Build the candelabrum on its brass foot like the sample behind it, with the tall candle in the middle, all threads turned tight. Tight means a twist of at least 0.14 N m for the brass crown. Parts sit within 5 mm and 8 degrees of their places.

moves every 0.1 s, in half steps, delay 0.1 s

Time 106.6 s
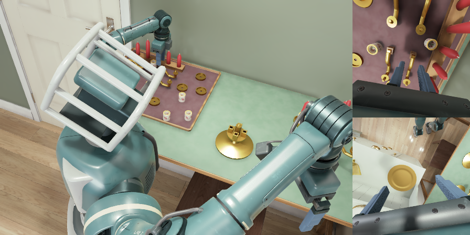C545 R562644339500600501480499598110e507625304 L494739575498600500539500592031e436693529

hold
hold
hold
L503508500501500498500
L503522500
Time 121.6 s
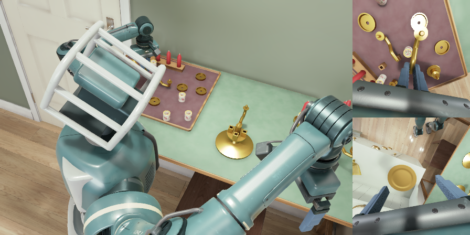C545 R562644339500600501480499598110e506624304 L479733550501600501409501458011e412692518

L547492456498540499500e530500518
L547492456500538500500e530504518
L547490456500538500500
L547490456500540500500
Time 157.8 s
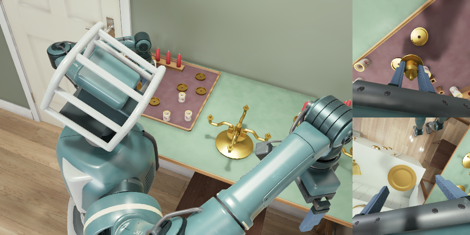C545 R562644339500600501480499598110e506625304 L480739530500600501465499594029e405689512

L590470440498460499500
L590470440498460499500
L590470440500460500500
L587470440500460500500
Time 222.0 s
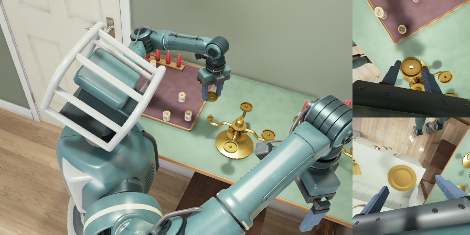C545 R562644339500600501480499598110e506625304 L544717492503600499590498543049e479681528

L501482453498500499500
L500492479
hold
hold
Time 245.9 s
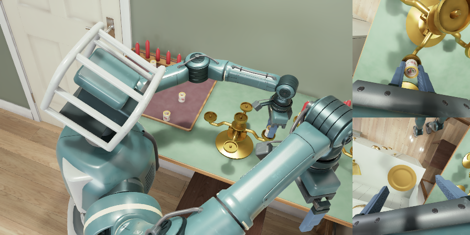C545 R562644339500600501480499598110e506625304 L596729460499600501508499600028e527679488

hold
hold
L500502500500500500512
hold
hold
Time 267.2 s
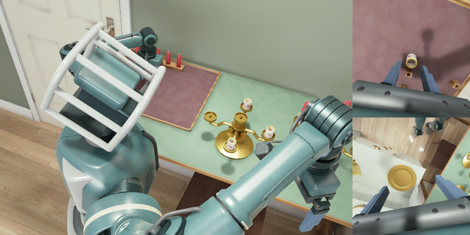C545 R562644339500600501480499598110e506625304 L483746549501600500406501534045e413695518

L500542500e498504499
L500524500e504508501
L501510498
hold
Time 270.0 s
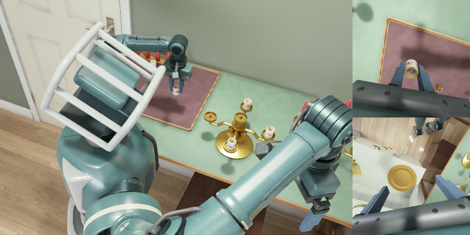C545 R562644339500600501480499598110e506625304 L514731515501600500406501534028e438689529

L574460419
L574462419
L575462417e606460492
L571462419e600456483
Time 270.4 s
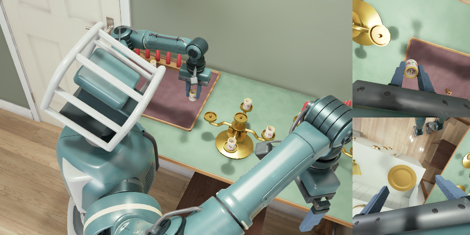C545 R562644339500600501480499598110e506625304 L527723500501600499406502534028e459682532

L567462423500500497500
L555470437
L540480458498500499500
L523490477
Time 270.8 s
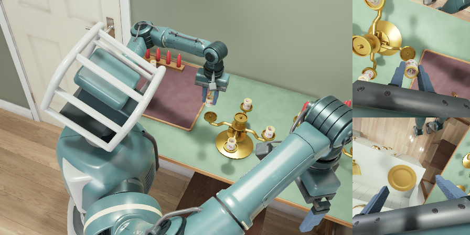C545 R562644339500600501480499598110e506625304 L542716483502600499406502534028e479674528

L508496491
hold
hold
hold
hold
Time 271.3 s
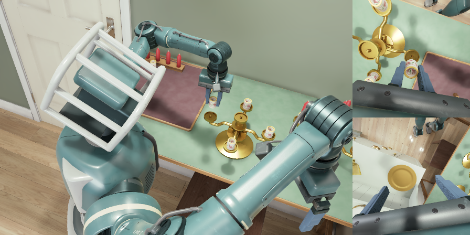C545 R562644339500600501480499598110e506625304 L544715481502600499406503534028e483673526

L499510502
L499522502
L499538502
L500548500
L500544500501500498500
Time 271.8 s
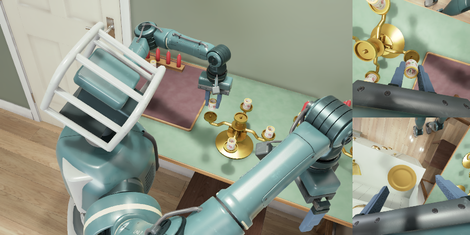C545 R562644339500600501480499598110e506625304 L544719482502600499406503534028e482675527

L500532500
L500522500
L500518500
L501518498
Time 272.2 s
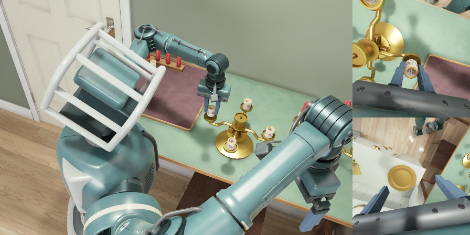C545 R562644339500600501480499598110e506625304 L544726481503600499406503534028e482678527

L501516498
L501510498
hold
hold
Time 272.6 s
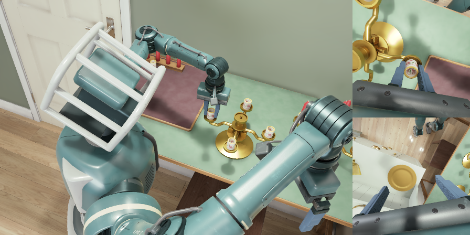C545 R562644339500600501480499598110e506625304 L544729481503600499406503534028e482679527

L500502500500500500512
hold
hold
hold
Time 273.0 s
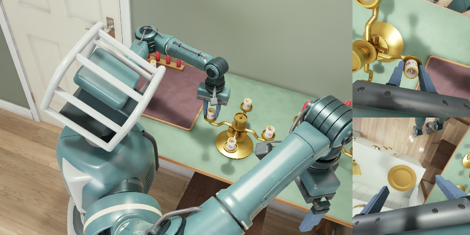C545 R562644339500600501480499598110e506625304 L544730481503600499406503534038e482679527

L500492500
L502478501
L499456507e496480499
L490434518
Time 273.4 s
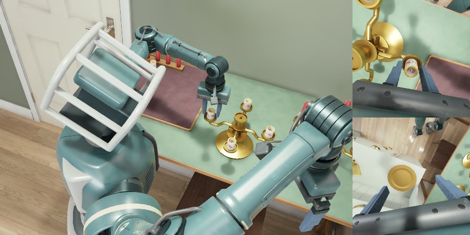C545 R562644339500600501480499598110e506625304 L544728481503600499406503534040e482678527

L476434543503500500505
L461456575
L451486595503500500500
L447506603506500500500
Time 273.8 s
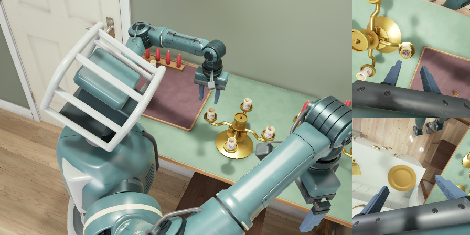C545 R562644338500600501480499598110e506624304 L540716490503600500406503534045e475676529

L447518600506500500500
L448522598506500500500
L447526600506500500500
L447530600506500500500
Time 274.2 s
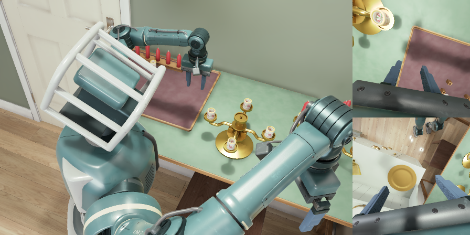C545 R562644339500600501480499598110e506624304 L529719511504600504406503534045e457682532

L447530600506500500500
L447530600506500500500
L448530598506500500500
L448528598e451522486
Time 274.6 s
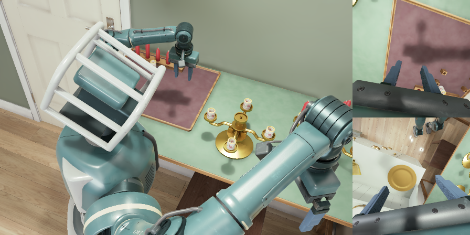C545 R562644339500600501480499598110e506624304 L517725532505600507406502534045e441687530

L448528598504500498500e458520487
L448528598504500498500e461518487
L448528598506500500500e470510489
L448530598506500500500e480508493
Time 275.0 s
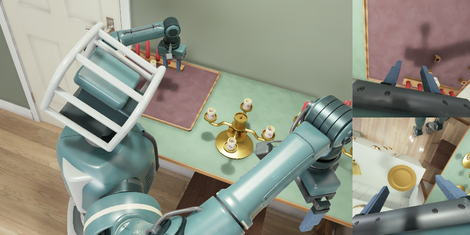C545 R562644339500600501480499598110e506624304 L506731553506599510406502534045e432691528

L448530598506500500500
L448528598507498498500
L451526595
L452526591506500500500
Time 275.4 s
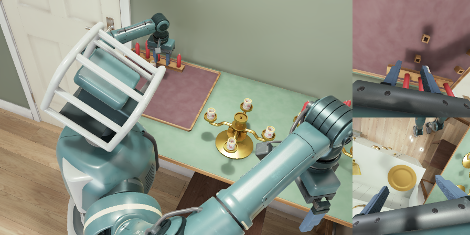C545 R562644339500600501480499598110e506625304 L497736571506599513406501534045e428692526

L464522575
L475514553504500498500
L486508528
L495502512503500500500
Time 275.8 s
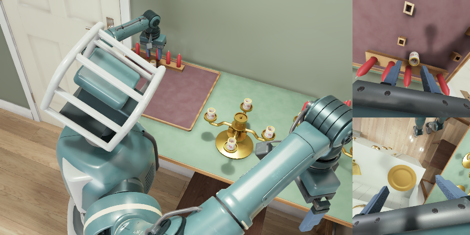C545 R562644339500600501480499598110e506625304 L487742589507599516406501534045e430691527

hold
hold
hold
L501510498
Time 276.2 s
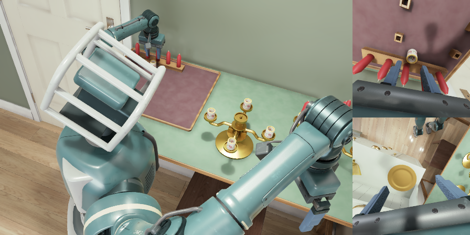C545 R562644339500600501480499598110e506625304 L486742590507598517406501534045e430691527

L500524497
L498544499
L498556499e504510501
L500548500e506510502
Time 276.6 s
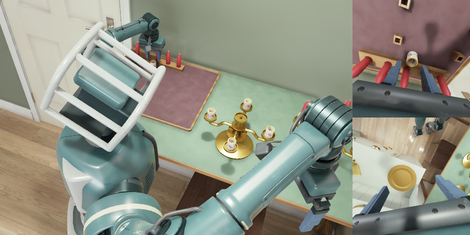C545 R562644339500600501480499598110e506625304 L486747590507598517406501534045e430691527

L502532501e503500503
L500516500e500496500
Le498500499
hold
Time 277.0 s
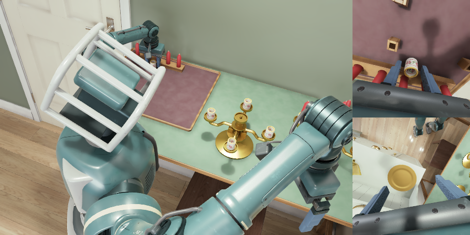C545 R562644339500600501480499598110e506625304 L486754590506598517406500534045e430692527

L498502499500500500478
hold
hold
hold
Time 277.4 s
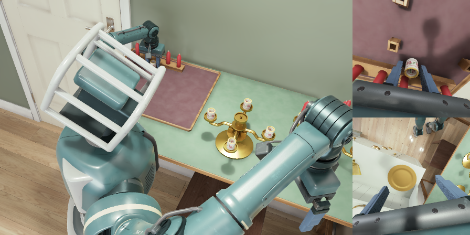C545 R562644339500600501480499598110e506625304 L486754590507598517406501534036e430692527

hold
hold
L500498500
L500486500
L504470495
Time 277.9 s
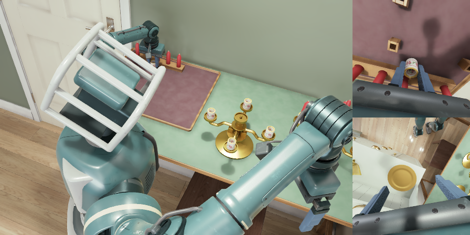C545 R562644339500600501480499598110e506625304 L486754590507598517406501534028e430692527

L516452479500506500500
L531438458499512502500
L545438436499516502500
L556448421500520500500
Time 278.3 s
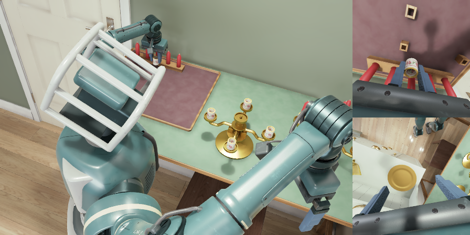C545 R562644339500600501480499598110e506625304 L491743584507598516408500539029e429692527

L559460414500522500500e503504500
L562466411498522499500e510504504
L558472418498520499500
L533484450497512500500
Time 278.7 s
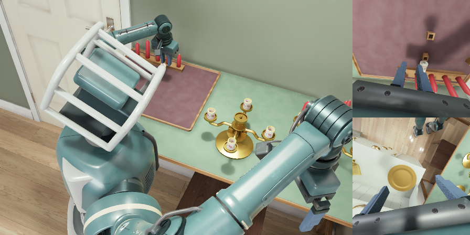C545 R562644339500600501480499598110e506624304 L503735566510598515415501553023e429692527

hold
hold
L495506512501498498522
L489512525504496498500
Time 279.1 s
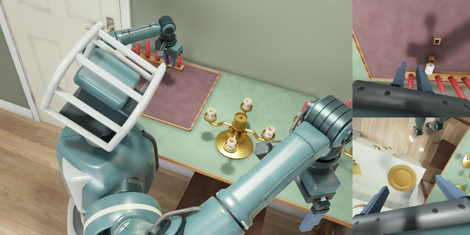C545 R562644339500600501480499598110e506625304 L506734562511598514417501555024e431691527

L478524547504492498500
L469534569505490497500
L464540580507488495500
L465536576508488494500
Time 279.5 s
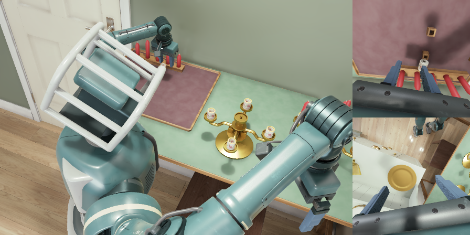C545 R562644339500600501480499598110e506625304 L502738571511598518414501551045e429691527

L474528557507490495500
L483518538
L493508517503498500500
hold
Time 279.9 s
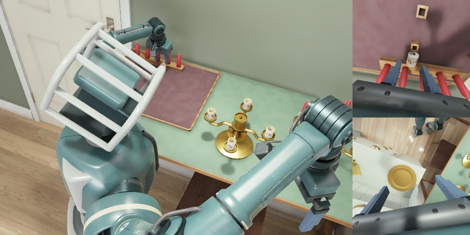C545 R562644339500600501480499598110e506625304 L496744584513597522411501545045e428691526

hold
L500510500
L502524501
L502542501
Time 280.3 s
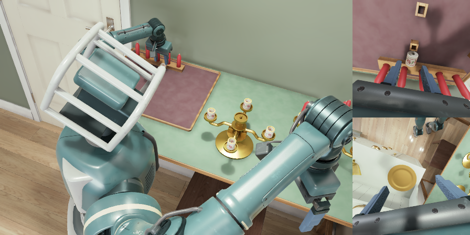C545 R562644339500600501480499598110e506625304 L496746584513596523411501545045e428691526

L502554501e503504500
L502548501e503504500
L500532500e504504501
L500516500
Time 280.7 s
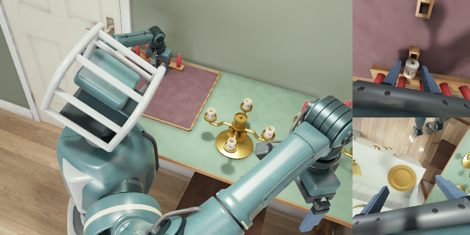C545 R562644339500600501480499598110e506625304 L496755585513596523411501545045e430692527

hold
L500500500
L500500500500502500460
L500500500500502500460
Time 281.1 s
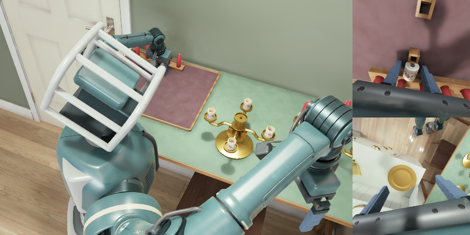C545 R562644339500600501480499598110e506625304 L496757585513596523411501545045e430692527

L500500500500500500460
hold
hold
hold
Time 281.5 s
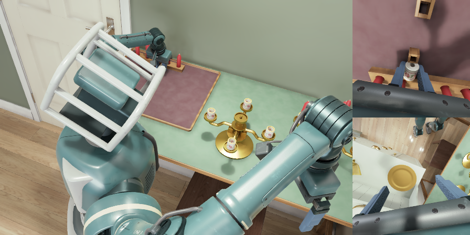C545 R562644339500600501480499598110e506625304 L496757585513596523411501546027e430692527

L500498500
L500486500
L500472497
L501460490
L501456477502498501500
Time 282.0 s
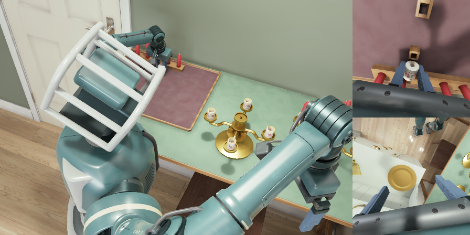C545 R562644339500600501480499598110e506625304 L496753584513596523411501546027e429692527

L502462446500494500500
L504472413500490500500
L503486394500490500500e460510481
L505494388500490500500e469514484
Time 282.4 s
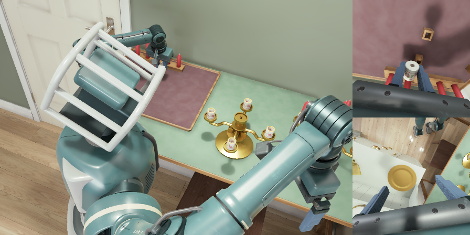C545 R562644339500600501480499598110e506625304 L497746574512596524409501542027e424692524

L506500393497490500500
L505502400497490500500
L504502426
L501500453500496500500
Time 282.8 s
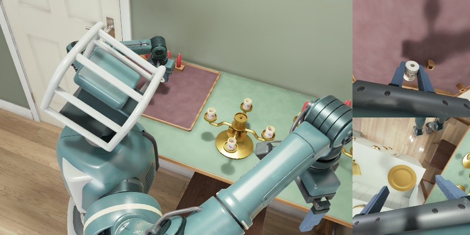C545 R562644339500600501480499598110e506625304 L498745550510596525406501535027e419694522

L500502479
L501502493
hold
hold
L500508500
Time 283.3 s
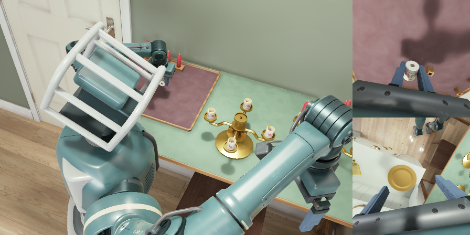C545 R562644339500600501480499598110e506625304 L498746545510596525406501534027e418693521

L500520500
L500534500
L502540501e502502501
L499536502e500504500
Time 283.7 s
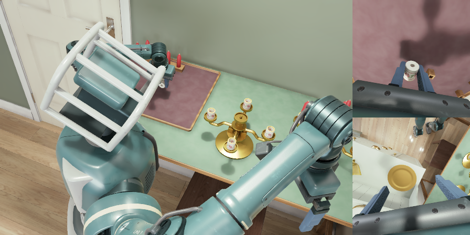C545 R562644339500600501480499598110e506625304 L498749545510596525406501534027e418693521

L500526500e500504500
L500518500
L500514500
L500508500
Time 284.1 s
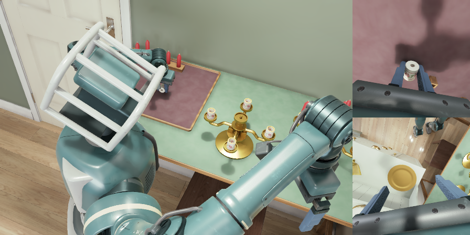C545 R562644339500600501480499598110e506625304 L498756546510596525406501534027e419694522

hold
hold
L500500500500500500513
hold
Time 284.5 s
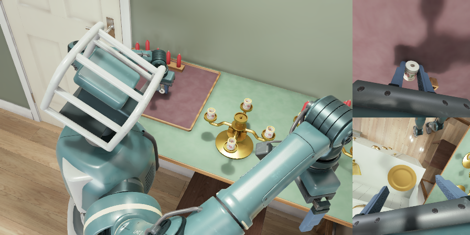C545 R562644339500600501480499598110e506625304 L498757546510596525406501534027e419694522

hold
hold
L500498500
L500486500
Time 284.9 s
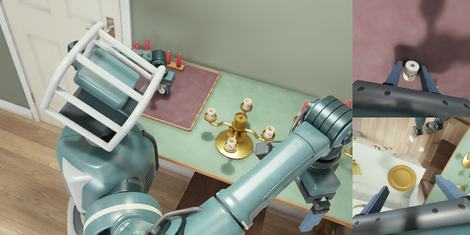C545 R562644339500600501480499598110e506625304 L498757546510596525406501534040e419694522

L500474500
L500466497489500504500
L498466496478500507500
L500472494470500511500
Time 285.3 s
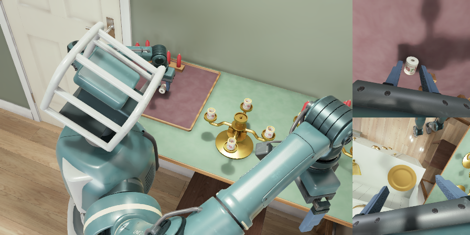C545 R562644339500600501480499598110e506625304 L498751545508598520406501534040e419693522

L500478497465500512504
L501482498464500514500
L502484501463500515500
L502486504464500514500
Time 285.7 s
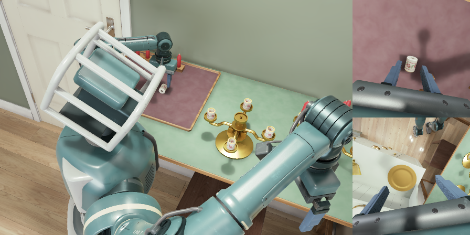C545 R562644339500600501480499598110e506625304 L498747545500600495406501534044e425692525

L502490507464500514500
L501492508464500514500
L502494510464500514500
L503496508471500512500
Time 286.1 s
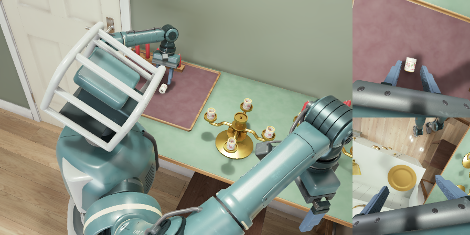C545 R562644339500600501480499598110e506625304 L499744546490595469406501534044e435690529

L503498505479500508500
hold
hold
L499500502500500500500
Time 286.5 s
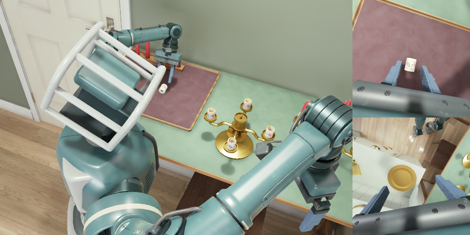C545 R562644339500600501480499598110e506625304 L499744547486589457406501534044e443688531

hold
hold
L501510498
L501524498
